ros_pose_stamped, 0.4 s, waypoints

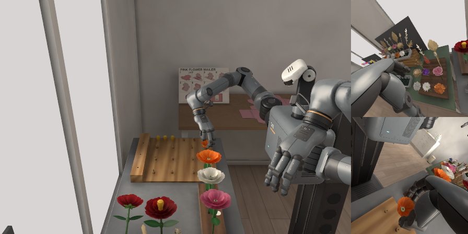R 398 -188 190, 0 -1 -100, -35 94 -1, 50, tips 17 13 123, 26 78 125, 6 79 125, -13 40 65. L 299 478 472, 1 0 -100, -82 -58 -1, 96, tips 17 13 122, 29 -106 123, 6 -107 125, -18 -107 121. Base. Camera 594 1067 910, -3 -91 -42, -100 4 -1
right_pose: {position: {x: 0.3976, y: -0.1875, z: 0.1900}, orientation: {x: 0.177, y: -0.984, z: 0.003, w: 0.000}}
right_gripper: {position: 0.0495}
right_thumb: {thumb_x: 0.0165, thumb_y: 0.0126, thumb_z: 0.1234}
right_index: {index_x: 0.0264, index_y: 0.0782, index_z: 0.1246}
right_middle: {middle_x: 0.0056, middle_y: 0.0791, middle_z: 0.1247}
right_ring: {ring_x: -0.0131, ring_y: 0.0402, ring_z: 0.0645}
left_pose: {position: {x: 0.2992, y: 0.4781, z: 0.4717}, orientation: {x: -0.888, y: 0.460, z: -0.001, w: 0.003}}
left_gripper: {position: 0.0960}
left_thumb: {thumb_x: 0.0169, thumb_y: 0.0126, thumb_z: 0.1220}
left_index: {index_x: 0.0291, index_y: -0.1060, index_z: 0.1235}
left_middle: {middle_x: 0.0056, middle_y: -0.1069, middle_z: 0.1246}
left_ring: {ring_x: -0.0180, ring_y: -0.1070, ring_z: 0.1210}
base: {forward: 0.0000, left: 0.0000, turn_left: 0.000}

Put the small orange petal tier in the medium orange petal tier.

right_pose: {position: {x: 0.4298, y: -0.0615, z: 0.2892}, orientation: {x: 0.177, y: -0.984, z: 0.001, w: -0.001}}
right_gripper: {position: 0.0460}
right_thumb: {thumb_x: 0.0168, thumb_y: 0.0155, thumb_z: 0.1233}
right_index: {index_x: 0.0261, index_y: 0.0772, index_z: 0.1250}
right_middle: {middle_x: 0.0056, middle_y: 0.0785, middle_z: 0.1242}
right_ring: {ring_x: -0.0131, ring_y: 0.0402, ring_z: 0.0649}
left_pose: {position: {x: 0.2995, y: 0.4783, z: 0.4717}, orientation: {x: -0.888, y: 0.461, z: -0.001, w: 0.003}}
